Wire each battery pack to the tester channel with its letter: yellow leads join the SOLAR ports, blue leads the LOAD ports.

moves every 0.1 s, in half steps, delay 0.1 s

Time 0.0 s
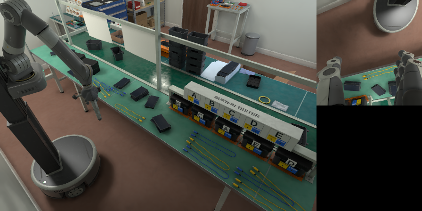C542 R391717486500600500453500588152t500408676i530590678m500590678r470590678e331570497

hold
Ri500503499r500503499
Ri500513494r500513494
Ri500520490r500520490
Ri500527483r500527483
Ri500521485r500521485
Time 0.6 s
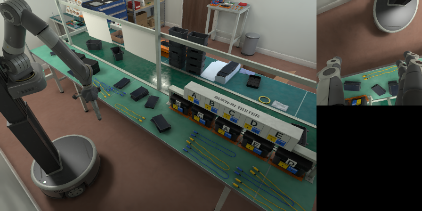C542 R391717486500600500453500588152t500408676i530606671m500590678r470606671e331570497

Ri500514489r500514489
Ri500507494r500507494
hold
Rt500501500m500499500
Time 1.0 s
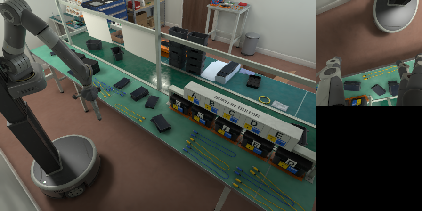C542 R391717486500600500453500588152t500407676i530624657m500590678r470624657e331570497

R500498500t500509500m500491500
R500494500t500512500m500488500
R500494500t500511499m500489499
R500496500t500509499m500490499
Rt500507500m500489500
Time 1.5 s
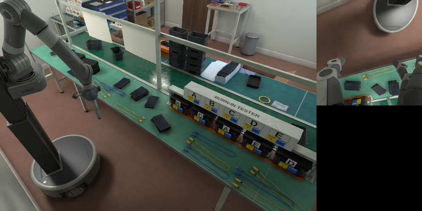C542 R391716486500600500453500588136t500419676i530625657m500578678r470625657e330569498

Rt500507500m500488500
Rt500507500m500488500
Rt500507500m500488500
Rt500508500m500488500
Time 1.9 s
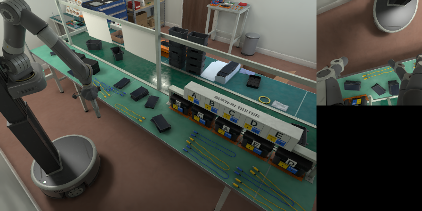C542 R391716486500600500453500588113t500427676i530625657m500564678r470625657e330569498

Rt500508499m500488500 B500500503
Rt500509500m500488497 B501500509
Rt500509500m500488491 B502500515
Rt500510500m500487485 B503500521
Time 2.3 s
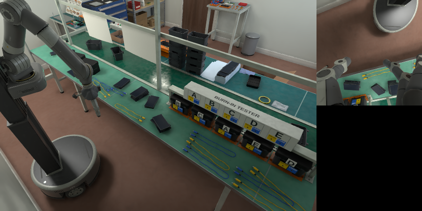C542 R391716487500600500452500588090t500436676i530625657m500549677r470625657e331569498

R499500502t500510500m500488486 B503500526
Rt500510500m500489491 B504500531
Rt500510495m500490496 B504500536
Rt500512490m500490499 B505500542
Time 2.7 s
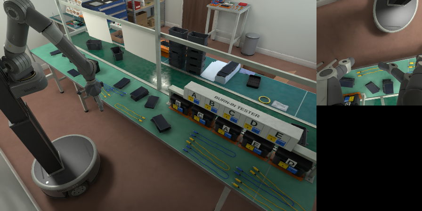C542 R394716498500600500445500584062t500447676i530625657m500532661r470625657e333569504

R499500502t500511486m500489500 B506500547
Rt500513486m500495500 B506500551
Rt500510491m500496500 B506500555
Rt500508496 B507500560
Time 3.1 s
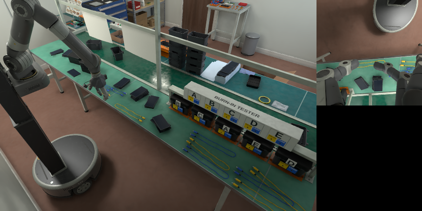C542 R397716518500600500434500575035t500463662i530625657m500521660r470625657e335569516

Rt500506499m500498500 B508501564
R501500502t500505500 B508501567
Rt500507500 B509501570
B509501573
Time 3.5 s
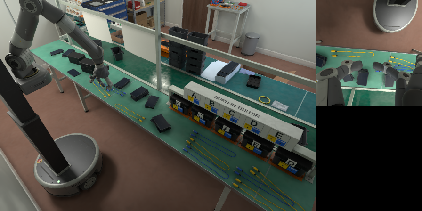C542 R396716546500600500420500560024t500471658i530625657m500519660r470625657e336569531

Rt500505500 B509501576
Rt500504500 B509501578
Rt500503498i500498502m500494497r500498502 B510501580
Rt500502500i500501500m500500499r500501500 B510501581
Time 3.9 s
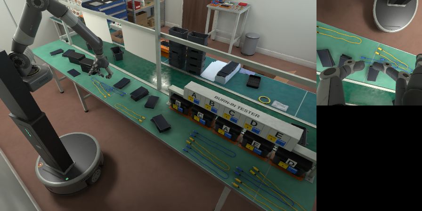C542 R388716578500600500408500540018t500477658i530625657m500519660r470625657e333569550

Rt500503498i500497502m500494497r500497502 B510501582
Rt500501501i500500499m500503502r500500499 B510501583
Ri500501499r500501499 B510501583
Rm500504502 B510501582
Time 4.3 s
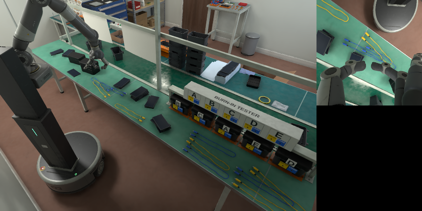C542 R371716610500600500401500515012t500479657i530620661m500515658r470620661e325569569

B510501583
Ri500504496r500504496 B510501582
B509501580
B509501578
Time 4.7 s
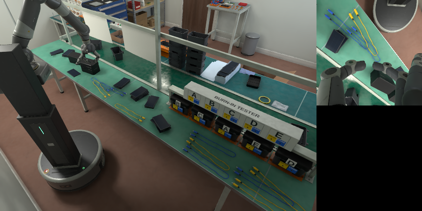C542 R346716637500600500401500489016t500479658i530623659m500518660r470623659e312569586

Ri500504496r500504496 B509501577
B509501574
B509501571
B508501568
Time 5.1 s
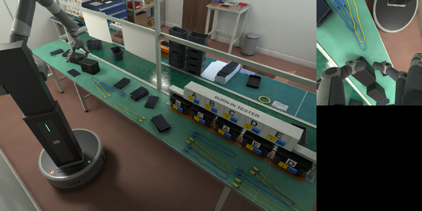C542 R317716655500600500406500466016t500479658i530622660m500519660r470622660e297569597

B508501565
B507501561
B507501557
B506501553
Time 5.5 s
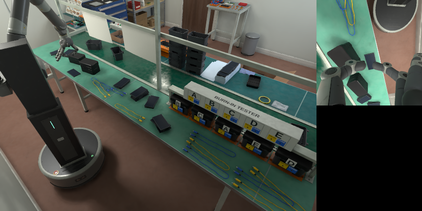C542 R290716665500600500415500448016t500479658i530622660m500519660r470622660e282569604

B505501548
B505501543
B505501538
R502500501 B504501533
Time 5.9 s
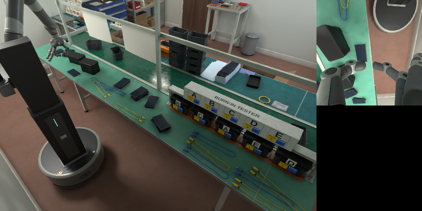C542 R269716668500600500424500435016t500479658i530622660m500519660r470622660e270569607

B503501528
B502501523
B502501517
B501501512
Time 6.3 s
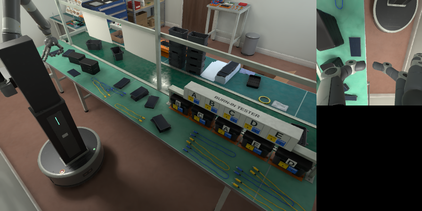C542 R256716669500600500430500429016t500479658i530622660m500519660r470622660e263569608

hold
R502500499
hold
hold
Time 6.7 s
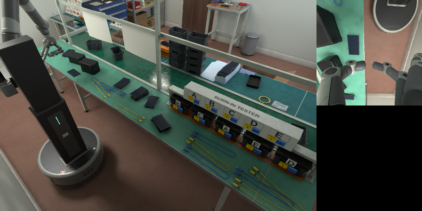C542 R254716669500600500431500427016t500479658i530622660m500519660r470622660e262569608

B500500500
hold
R504500499501500498500
R512500501501500496500
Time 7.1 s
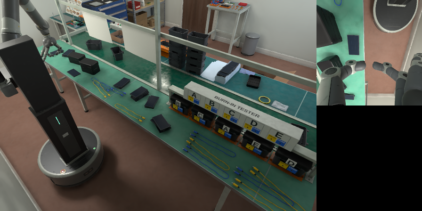C542 R254716669500600500431500427016t500479658i530622660m500519660r470622660e262569608

R518502503502500494500
R524502502504498493500
R532502502504498491500
R540500504505498489500
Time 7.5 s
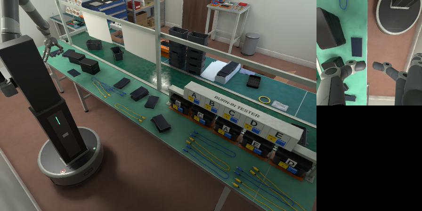C542 R259717669505600502432505427016t500479658i530622660m500519660r470622660e261569608

R544500505506496487500
R548498507506496485500e497498497
R554496506506496485500
R558494507507496483500
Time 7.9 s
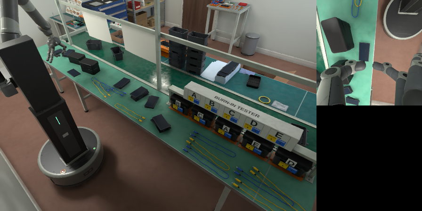C542 R269716671515599507435515425016t500479658i530622660m500519660r470622660e260569607

R560492508509494482500
R562488508509492482500
R564486507509492482500e491496494
R564484507511492482500e489496493
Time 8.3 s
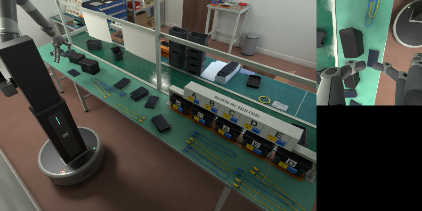C542 R284714673527595514442527423016t500479658i530622660m500519660r470622660e257568606

R564480509511492482500e486494492
R560478508509490482500e483494493
R559476505508488484500e484496492
R555476502508486484500e484494490
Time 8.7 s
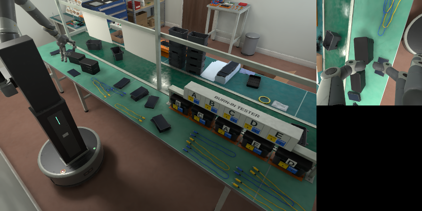C542 R298710675537590523452540422016t500479658i530622660m500519660r470622660e256567605

R552474499508488486500e484494490
R550474499507488489500
R551474495506490491500
R553474489508494494500e487494488
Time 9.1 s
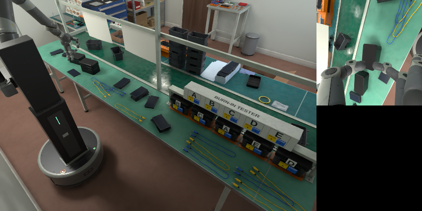C542 R310704675542585532464548420016t500479658i530622660m500519660r470622660e253565602

R555474481508498500500e495492488
R559474474509506506500e497494489
R559476474511514511500e500496492
R560478470511520513500e506496493
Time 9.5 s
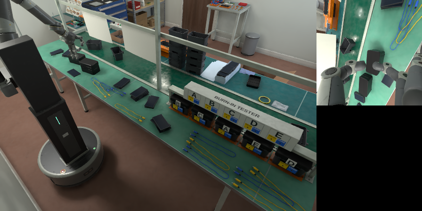C542 R322698671541583537462553424016t500479658i530622660m500519660r470622660e252564600

R562480463512526518500e510496494
R563480457513532520500e512498495
R561480456511532520500
R557480455511534520500
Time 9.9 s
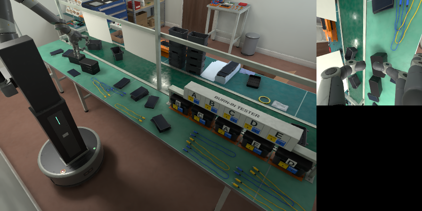C542 R336694662537585537440552439016t500479658i530622660m500519660r470622660e254563598

R554480452511536520500
R553480448511538520500
R550480445511538520500
R546480442509538519500
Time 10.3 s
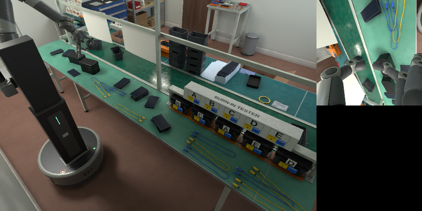C542 R348690651534588535419546464016t500479658i530622660m500519660r470622660e256563598

R543478439509538521500
R539478438507538520500
R535480437506536518500
R531480438506536516500
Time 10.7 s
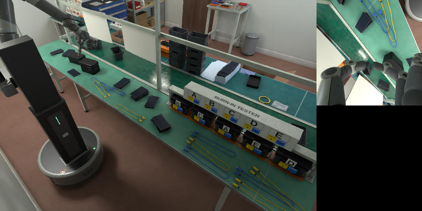C542 R357685637529590531406533493016t500479658i530622660m500519660r470622660e260563597

R527480437506536516500
R523482436504534518500
R519482437502534515500
R516482440502532515500
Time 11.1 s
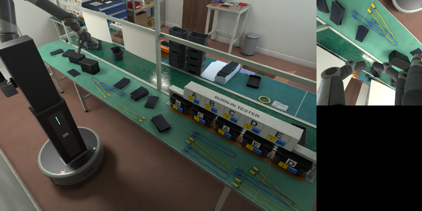C542 R362681623526593528404520520016t500479658i530622660m500519660r470622660e262562596

R513482443502530515500
R511484443501530513500
R508486446499528510500
R505486452499526510500
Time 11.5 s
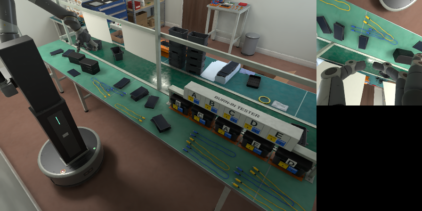C542 R365677610522595524410510543016t500479658i530622660m500519660r470622660e264562596

R502486455499522510500
R503488459499520510500e508496494
R502490463500520508500
R500490467500516506500
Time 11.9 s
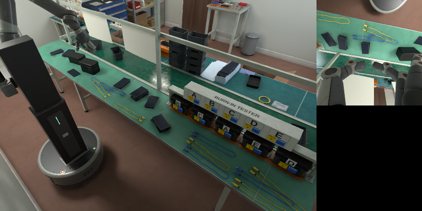C542 R366674600518596520418503558016t500479658i530622660m500519660r470622660e266562595

R499492473498512506500
R499494479499512504500
R500496485499508504500
R499496489499506502500
